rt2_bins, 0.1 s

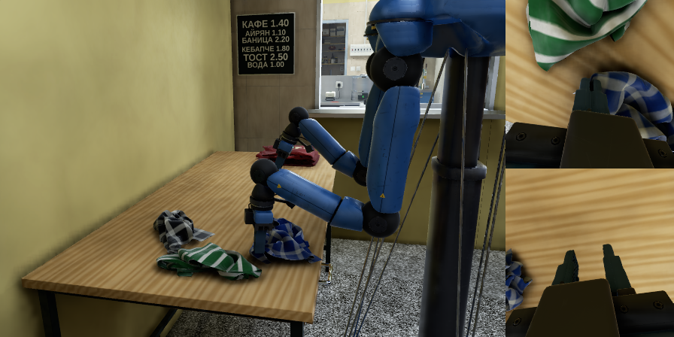R 453 -295 962, 38 1 -93, 0 -100 0, 36. L 416 176 854, 7 0 -100, 38 -93 3, 3. Base. Camera 169 1222 1359, 23 -94 -25, -97 -24 -2

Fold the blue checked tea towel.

0 128 128 128 128 128 128 158 130 129 129 128 127 126 255 128 128 128
